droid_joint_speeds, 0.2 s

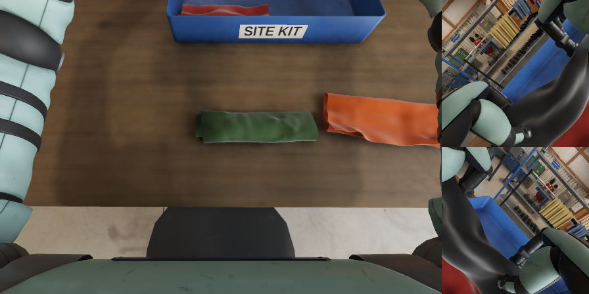R joints 103 43 -51 83 87 -103 86, 675 -62 146, 10 5 -99, 99 8 11, 4, tips 14 19 104, 17 35 103, 6 36 105. L joints 94 34 -34 83 81 -116 84, 674 63 145, 10 -5 -99, -99 8 -10, 2, tips 12 -23 104, 18 -37 104, 3 -37 105. Torso joints 126. Base. Head 0 55. Camera 209 0 339, 31 0 -95, 0 -100 0

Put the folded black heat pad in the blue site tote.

[0.01, -0.05, 0.01, -0.16, -0.06, 0.08, -0.14, 1.00, 0.000, 0.000, 0.000, 0.000, 0.000, 0.000, 0.000, 0.000, 0.000, 0.03, -0.04, 0.00, -0.15, -0.08, 0.10, -0.13, 1.00, 0.000, 0.000, 0.000, 0.000, 0.000, 0.000, 0.000, 0.000, 0.000, 0.000, 0.000, 0.000, 0.00, 0.00, 0.00]
